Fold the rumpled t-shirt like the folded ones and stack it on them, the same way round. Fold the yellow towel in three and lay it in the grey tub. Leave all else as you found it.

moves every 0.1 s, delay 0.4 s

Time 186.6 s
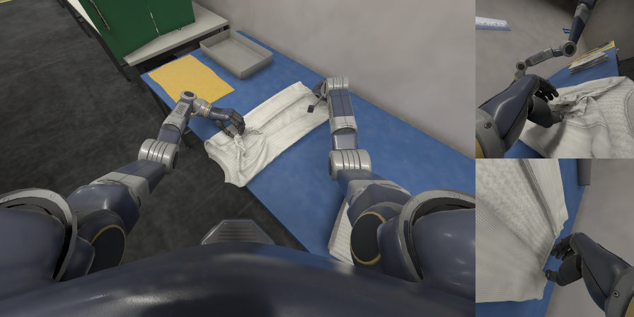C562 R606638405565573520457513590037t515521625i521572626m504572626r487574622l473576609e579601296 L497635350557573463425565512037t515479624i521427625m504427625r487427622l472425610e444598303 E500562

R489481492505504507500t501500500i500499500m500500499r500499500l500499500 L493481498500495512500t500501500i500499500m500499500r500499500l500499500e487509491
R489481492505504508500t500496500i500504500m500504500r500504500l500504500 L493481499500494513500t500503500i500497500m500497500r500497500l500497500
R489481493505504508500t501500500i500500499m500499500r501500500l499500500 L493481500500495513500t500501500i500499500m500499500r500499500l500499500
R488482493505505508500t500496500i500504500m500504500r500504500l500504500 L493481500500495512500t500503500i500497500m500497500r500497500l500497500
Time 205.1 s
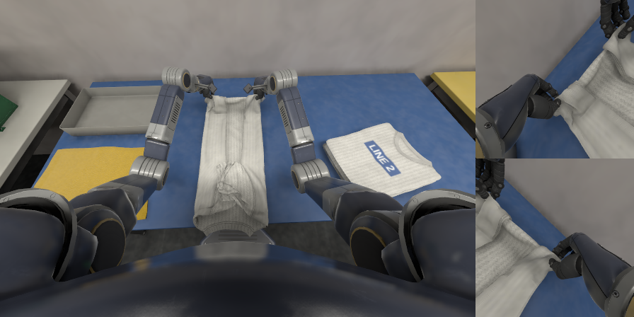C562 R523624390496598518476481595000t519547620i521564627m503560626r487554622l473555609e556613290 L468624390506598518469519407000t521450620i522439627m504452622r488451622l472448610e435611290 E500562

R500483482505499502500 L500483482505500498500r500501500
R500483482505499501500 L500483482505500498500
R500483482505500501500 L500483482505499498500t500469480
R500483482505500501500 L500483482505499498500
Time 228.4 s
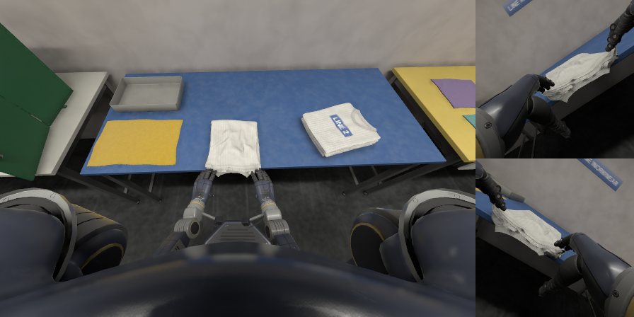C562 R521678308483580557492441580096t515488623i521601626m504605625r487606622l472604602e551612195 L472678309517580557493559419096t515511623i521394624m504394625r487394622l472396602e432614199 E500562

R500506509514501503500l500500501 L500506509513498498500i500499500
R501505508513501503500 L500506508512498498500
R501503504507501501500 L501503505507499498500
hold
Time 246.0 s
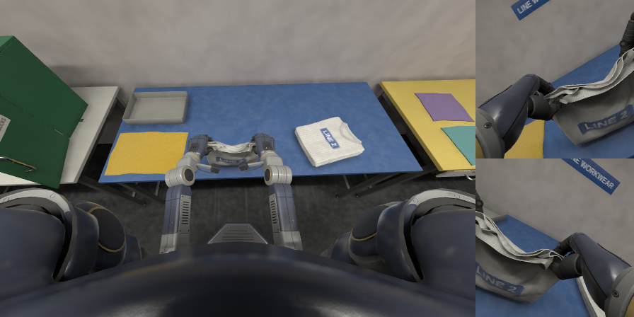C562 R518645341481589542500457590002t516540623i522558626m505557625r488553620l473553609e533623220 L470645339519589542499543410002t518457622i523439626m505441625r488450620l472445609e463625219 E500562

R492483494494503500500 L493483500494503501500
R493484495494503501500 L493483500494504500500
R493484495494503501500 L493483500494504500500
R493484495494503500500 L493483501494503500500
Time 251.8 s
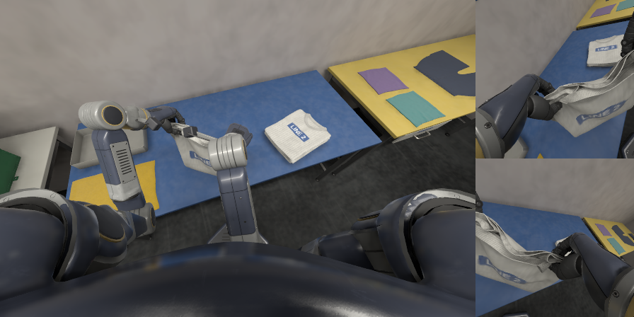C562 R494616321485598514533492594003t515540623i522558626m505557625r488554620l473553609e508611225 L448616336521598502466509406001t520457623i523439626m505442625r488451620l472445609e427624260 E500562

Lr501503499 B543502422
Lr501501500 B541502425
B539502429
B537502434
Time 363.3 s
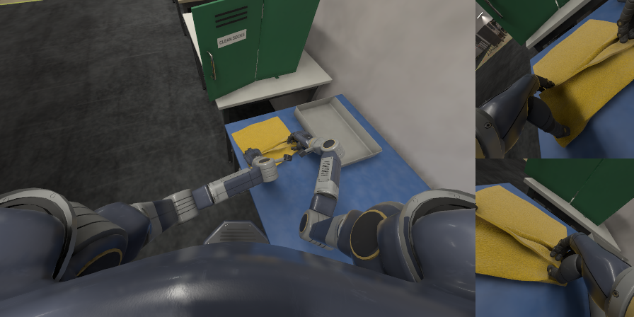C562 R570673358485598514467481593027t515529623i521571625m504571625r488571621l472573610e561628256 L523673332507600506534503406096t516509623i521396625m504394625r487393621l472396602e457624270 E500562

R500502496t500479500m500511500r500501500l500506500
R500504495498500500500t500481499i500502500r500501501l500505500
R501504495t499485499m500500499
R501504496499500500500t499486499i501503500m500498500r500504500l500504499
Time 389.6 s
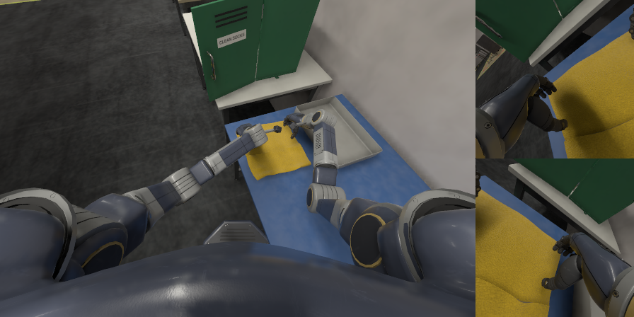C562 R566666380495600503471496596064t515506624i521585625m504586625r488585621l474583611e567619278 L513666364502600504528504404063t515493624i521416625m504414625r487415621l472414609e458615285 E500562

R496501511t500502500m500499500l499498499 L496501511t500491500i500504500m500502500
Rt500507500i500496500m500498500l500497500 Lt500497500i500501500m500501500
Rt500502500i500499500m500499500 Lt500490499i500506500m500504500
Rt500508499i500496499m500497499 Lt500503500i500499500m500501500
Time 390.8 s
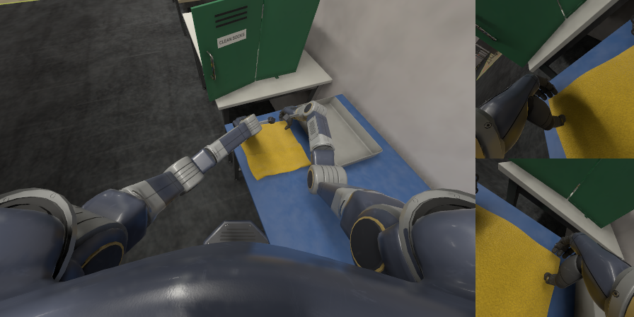C562 R563669390495600503471496596050t515515624i521579625m504579625r488580621l473582609e567613288 L510669375502600505528504404050t515486624i521421625m504420625r487420621l472418609e460611289 E500562

R499504499 L498505499
hold
L499500499
hold
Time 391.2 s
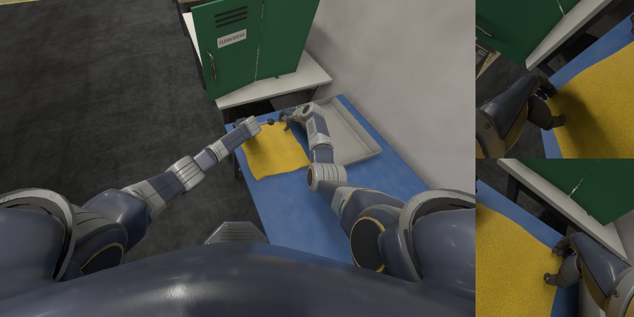C562 R563673391496600501472498596050t515515624i521579625m504579625r488580621l473582609e567611289 L510672375503600503528502404050t515486624i521421625m504420625r487420621l472418609e461611290 E500562

hold
R499500499
R499501499 L499500499
R499502499 L499501499
R499502499 L499501499
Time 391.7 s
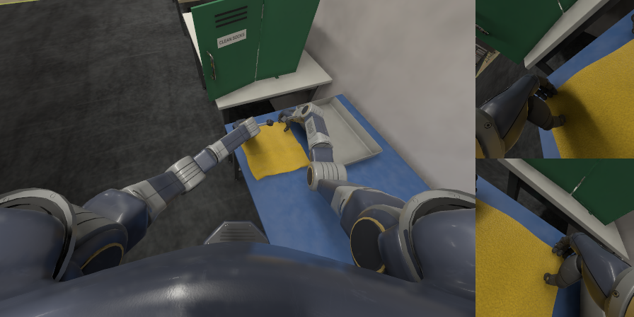C562 R563673391496600501472498596050t515515624i521579625m504579625r488580621l473582609e567611290 L509673375503600503528502404050t515486624i521421625m504420625r487420621l472418609e461611290 E500562

R499502498 L499501499
R499503498
L500501499
R499503498 L500502499
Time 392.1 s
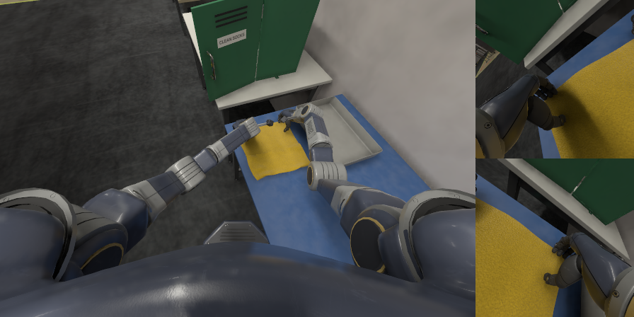C562 R563674391496600501472498596050t515514624i521579625m504579625r488580621l473582609e567611290 L509674375503600503528502404050t515486624i521421625m504421625r487420621l472418609e462611290 E500562

Rt500505500i500498500m500499500r500494500l500494500 L499502498t500496500i500502500m500501500r500506500l500506500
R500503497t501513499i500494500m500497500 L500502497t501487499i500506500m500503500
R500503495t501521496i500490499m500495499 L500502497t501479497i500510499m500506499
R500503495t502522495i500489498m500493499r500497500l500497500 L500502496499500500500t502479496i500511499m500507499r500503500l500503500
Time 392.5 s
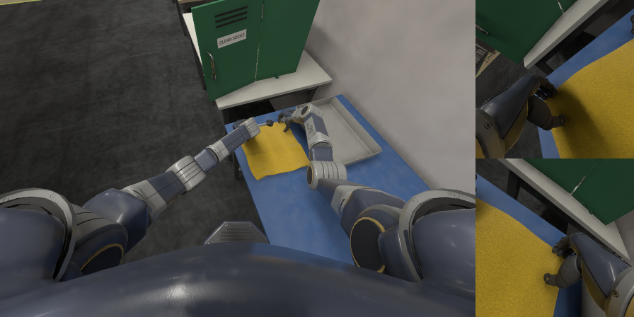C562 R563674391496600501472498596050t515514624i521579625m504579625r488580621l473582609e567611291 L510674375503600503528502404050t515486624i521421625m504421625r487420621l472419609e462610290 E500562

R500503495t501517496i500489498m500493499r500495500l500495500 L499502496t501483496i500511498m500508499r500505500l500504500
R500503495t501510498i500492499m500494500r500494500l500494500 L499502496t501489497i500509498m500507499r500507500l500506500
R500502495499500500500t500506499i500493499m500494500r500494500l500494500 L500502496t500493498i500508499m500507500r500507500l500506500
R500503495t500505499i500494499m500495500r500495500l500495500 L500502495t500496499r500505500l500506500
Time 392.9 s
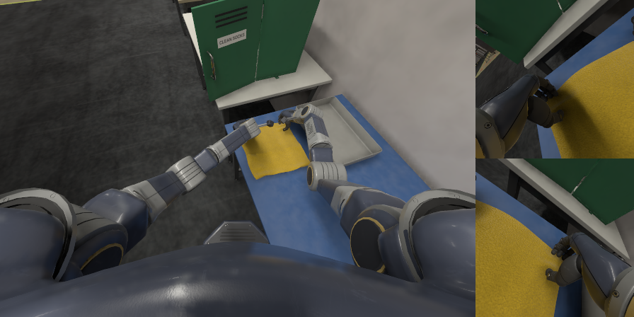C562 R563674390496600501472498596025t516532622i521571624m504574624r488574621l473576609e567612290 L510674374503600503528502404025t516468622i521430625m504426624r487426621l472425609e462611290 E500562

R501503495t500505499i500494499m500495500r500495500l500495500 L500502496t500496499i500505499m500504500r500504500l500505500
R501503495t500506498i500494499m500496500 L500503496i500505499m500504500r500504500l500504500
R501504495t500506498i500494499m500496500r499497500l500497500 L500503496t500495499i500506499l500503500
R500504494t500507498i500494499r499497500l500497500 L500503495t500494499m500503500r500503500l500502500
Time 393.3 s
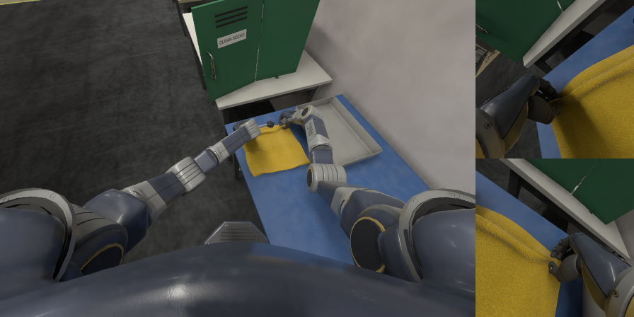C562 R563675390496600501472498596009t517541620i521563623m504566623r488567621l473569609e567612289 L510674373503600503528502404007t517458620i521438624m504434624r487434621l472432609e462611289 E500562

R500504494i500493499m500497500 L500503495t500493498i499507498m500503500r500503500l500502500
R501504494t500508498m500496500r500498500l500498500 L499504495t500493498i499508498m500504500l500503500
R501505494t500508497i499492498r500498500l500498500 L499504495t500493498r500503500
R501505494t500509497i499491498m500495500r500497500l500498500 L499504495t500492497
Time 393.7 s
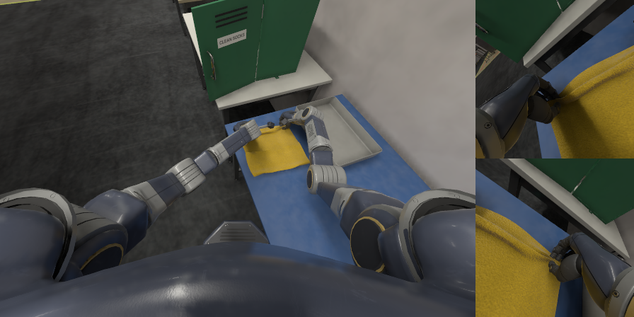C562 R564675389496600501472498596006t517542620i521561624m504563624r487562621l473564609e567613288 L511674373503600503528502404004t517457620i521439624m504437623r487438621l472436609e462612289 E500562

R501505494t500510496m500495499l500498500 L500504495i500510497m500504499r500502500l501502500
R501505494l500498500 L500504495t501491497
R501505494t501511496i500490497m500495499r500498500l500498500 L500504495r500501500
R501505493 L499504495m500504499r500501500l500501500
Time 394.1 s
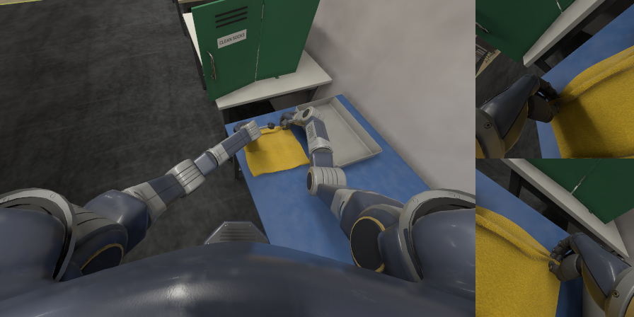C562 R564674388496600502472497596005t517542621i521561624m504562624r487560621l473562609e567614287 L511674372503600503528502404003t516457621i520439625m504439624r487441621l472439609e461612288 E500562

L499504495
Rt500512495m500495498r500499500l500499500 Lt500491496i500511497m500505499r500501500l500501500
R500504496
Lt500490496r500501500
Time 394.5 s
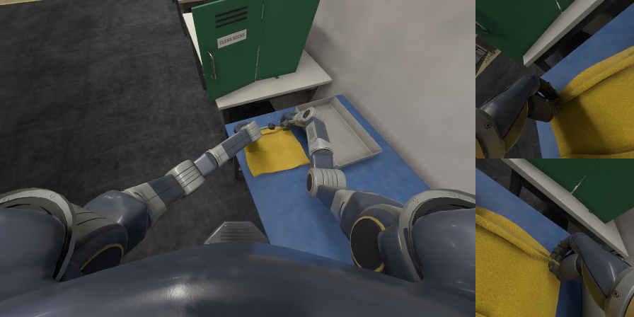C562 R564674387496600502472497596004t517542621i521560625m504561625r487557621l473559609e567615285 L511674371503600503528502404002t517456621i521439625m504439624r487443621l473441609e461613288 E500562

L499503497l500501500
R500503497 Lm500505499r500501500
Lt500489496i499511497r500501500l500501500
Li499511496
Lt500488495i499512496r500501500l500501500
Lm501505498r500501500
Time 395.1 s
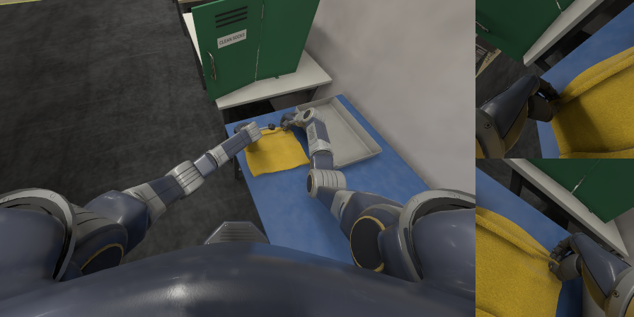C562 R564674386496600501472498596004t517542621i521560625m504561624r487557621l473558609e567615285 L511674370503600503528502404002t517457622i521440625m504441625r487444621l473442609e461613287 E500562

Ll500501500
R500500496 L499501497500500500500r500501500
R501494494501500500500 L500495495501500500500
R501489493 L500490493501500501500
R501485493502500500500i499490497 L500486493502500501500
R501484493502500501500r500499500 L500485494m500505498
R501486494502500501500 L500486494502500500500
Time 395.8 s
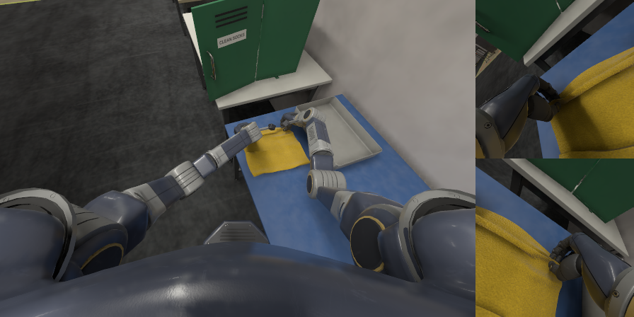C562 R565673384496600502472497596004t517542621i521560625m504560625r487556621l473558609e567616283 L511673369503600504528503404001t517457622i521440625m505441625r487446621l473444609e460614286 E500562

R501487493503499501500l500499500 L500487492503500501500
R502488489504500501500t501513495 L502488490504500501500
R503488487505500501500i500489496m501495498 L503488488505500501500
R503488487505500501500 L503489486505500502500
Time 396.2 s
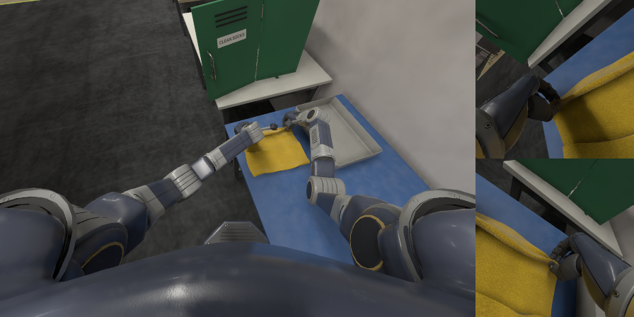C562 R565666382495600505472494596004t516542621i520560625m504560625r487556621l473558609e567619279 L512667366502600507528506404001t517457622i521440625m504441625r487446621l473444609e459615285 E500562

R503488487505500502500 L503489486506500502500t500488495
R503489487505500502500m500494498 L503490487506500502500
R503490487505500501500 L503489487505500501500
R503490487506500501500 L503489487505500501500
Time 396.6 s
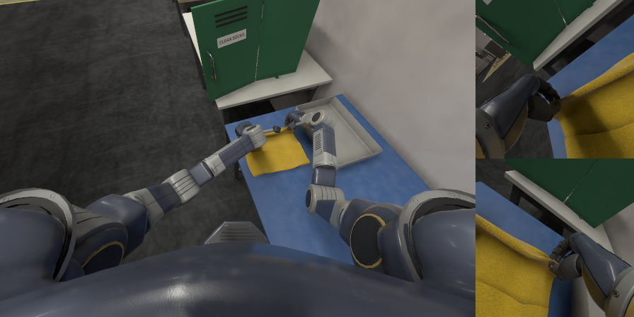C562 R567661378493599513472486595003t517542622i521560625m504561625r487556621l473558609e566622272 L513661362499599515528514405001t517457621i521440625m504441625r487446621l473444609e457618281 E500562

R503492486506500502500 L503492486506500502500
R503495484506500502500r500499500 L503497484506500502500
R504498483506500502500 L503499484506500502500
R503500484506499502500 L504500484506500502500
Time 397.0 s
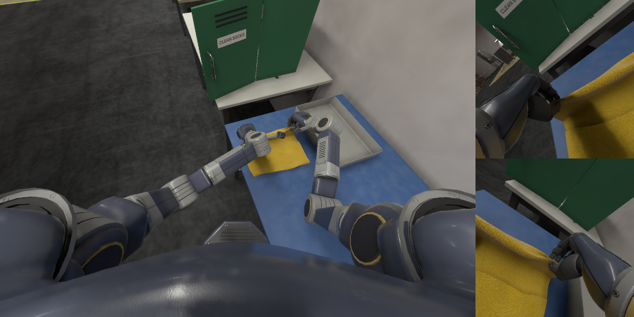C562 R568657373491598520473478594003t517542621i521560625m504561625r487556621l473558609e564625265 L514657357497597522527522406001t517457621i521440625m504441625r487446621l473444609e456620278 E500562

R504500484507500502500 L504500484507500502500
R504500484507500502500 L504500483507500502500
R504500484506500502500 L503500483506500502500
R503500484506500502500 L503500483506500501500
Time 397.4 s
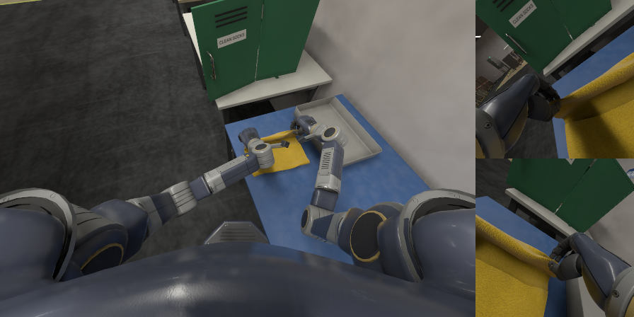C562 R570656367488595529473469591003t517542621i521560625m504561625r487555621l473558609e562628257 L516656351494595531526532409001t517456621i521440625m504441625r487446621l473444609e456622274 E500562

R503502484506500501500 L504502485506500501500
R503505486506500501500 L503506486506499502500
R503508487506500502500 L503508487506500502500
R503509487505500502500 L503508488505500502500
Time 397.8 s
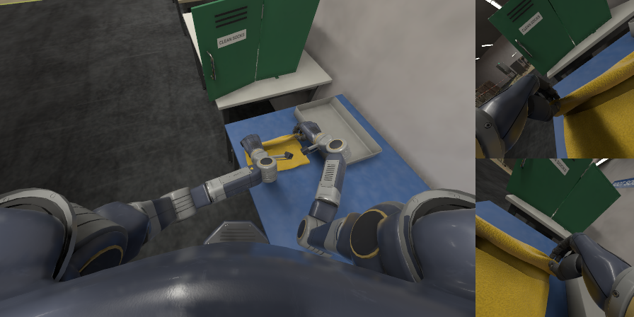C562 R572657359485591540475458587003t517543621i521561625m504561625r487555621l473558609e558629249 L518656343492590542525542413001t517456621i521440626m504441625r487446621l473444609e456624270 E500562

R503508487505500501500 L502508487505500501500i499513496
R502508487505499502500 L502508487506500501500
R502508487506499502500 L502509487506500502500l500501500
R503508487506500501500 L503508488505500502500t501488495m500506498r500501500
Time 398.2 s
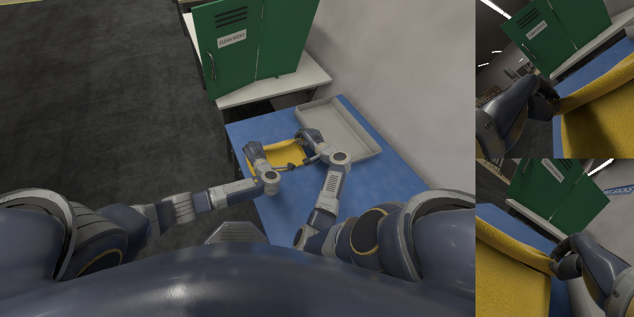C562 R574659355483587546476451584003t517543621i521561625m504561626r487555621l473558609e554630243 L520659339489587548524549417001t517456621i521440626m504441625r487446621l473444609e457625268 E500562

R502506490504501501500 L502506490504500501500i500513495
hold
R500500499
hold
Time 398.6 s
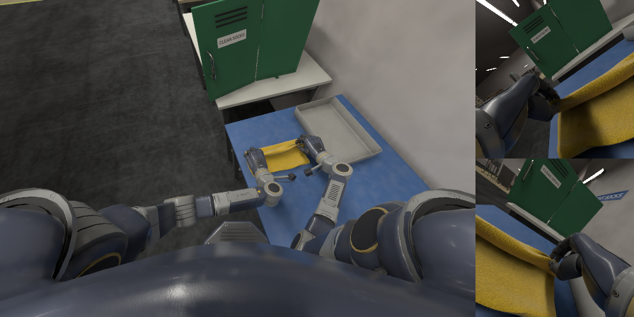C562 R575663350481582554476443579003t517543621i521561626m504561626r487555621l473558609e551630240 L521663334487582556523557421001t517456621i521440626m504441625r487446621l472444609e458625266 E500562

hold
hold
hold
R499500497 L501501496
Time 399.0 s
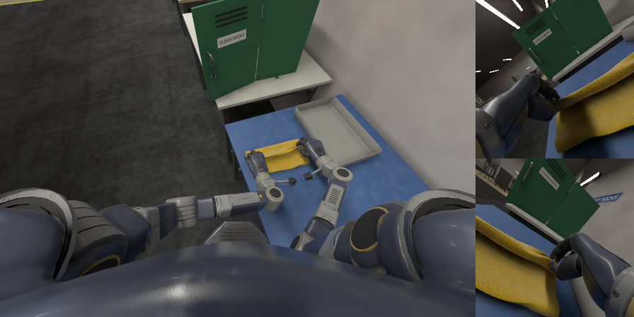C562 R575664349481581555477442578003t517543621i521561626m504561626r487555621l473558609e551630239 L521664333487581557523558422000t517456621i522440626m504442625r487447621l472445609e458625266 E500562

R500501495501499500500 L501502494
R501501493 L501501494
R501502493 L501502493
R500502494 L501502493
R500501494 L501501494t500489496
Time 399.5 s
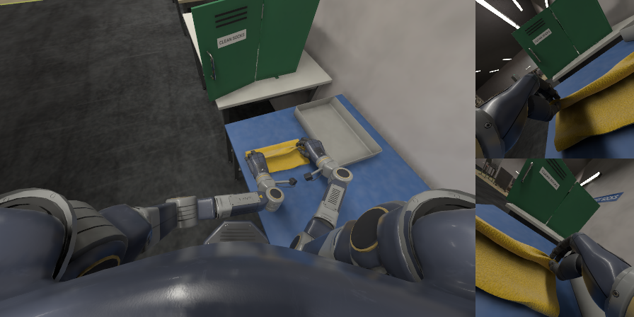C562 R576664348480581555477441578003t517544621i521561626m504561626r487555621l473558609e551630239 L522665332487581557523558422000t517456621i522440626m504442625r487447621l472445609e459625266 E500562

R500500497 Lt500491497i499511496m500505498
R499498500 L499498500t499492497i499510496m500504498
R499497502t500506498i500491497m500495498r500502500l499501500 L499498502t499497499i499508497m500503499r500498500l500498500
R499497502t499495502i500498499m500500499r500507500l499506500 L499498502t498506502i499502499m500499500r500494500l500494500
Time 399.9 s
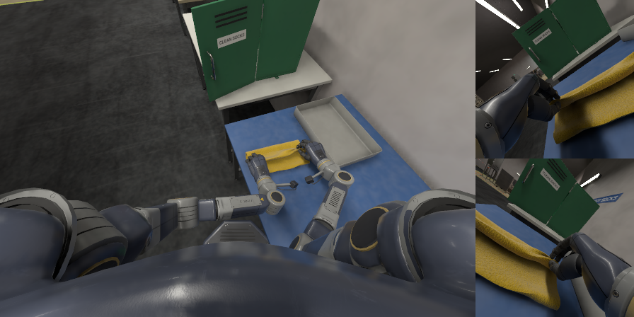C562 R576665345480581555477441578003t517544621i521561626m504561626r487555621l473558609e550630238 L523665329487581557523558422000t517456621i522440626m504442625r487447621l472445609e459625266 E500562

R498498501t498487503i500502499m500502499r500509500l500508500 L498498502t498513503i500497500m500495500r500491500l499490500
R498498501t498486503i500503500m500503500r500508500l500508500 L498497501i500497500r500492500l500492500
R498497501t499485502i500507501m500506501r500507500l500507500 L498497501t499514501i500492500m501492500r500491500l500491500
R499497501t500493501i500504501m500504501l500504500 L499498501t500505500i500497500m500498500r500496500l501497500
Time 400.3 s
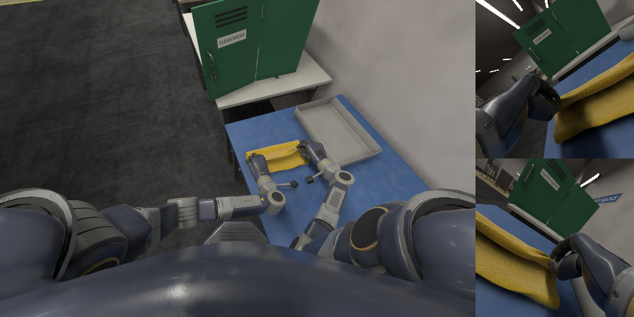C562 R576665346480581555477441578006t516540622i521560625m504561625r487559621l472561609e550630238 L523665330487581557523558422004t516460623i521440626m504441625r487443621l472441609e459625266 E500562

R499498501t500494500i500506500m500506500r500506500l500506500 L499498502t500507500i500493500m500493500r500492500l500493500
R498498501t500499500i500503500m500502500r500503500l500503500 L499498502t500502500i500497500m500497500r500497500l500497500
R498498501t500494500i500507500m500506500r500506500l500507500 L498497501t500507500i500493500m500492500r500492500l500492500
R499497501t500498500i500503500m500503500r500502500l500503500 L498497501t500503500i500498500m500498500r500498500l500497500
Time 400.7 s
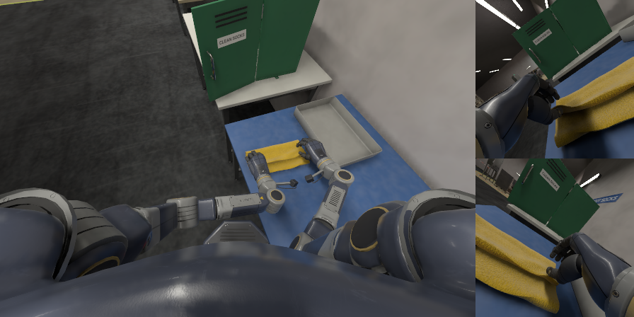C562 R576664347480581555477441578026t515526625i521566626m504567626r487567621l473569609e550630239 L522664331487581557523558422023t515473624i521434626m504434625r487434621l472432609e459625266 E500562

R499497501t500493500i500507500m500507500r500507500l500507500 L498498501t500508500i500493500m500493500r500493500l500493500
R498498501 L499498501
R499498501 L499498501
R499499500 L499499500
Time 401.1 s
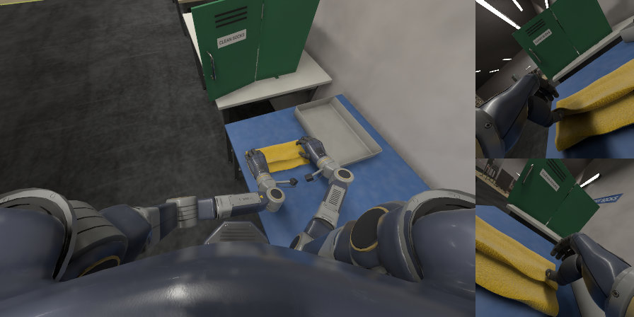C562 R576663348480581555477441578035t515522625i521572626m504572626r487572621l473575609e551630239 L522663332487581557523558422034t515478624i521429626m504428625r487428621l472425609e459625266 E500562

hold
hold
hold
R501497494t500501500i500499500m500499500r500499500l500499500 L501498494t500499500i500501500m500501500r500501500l500501500e500499503
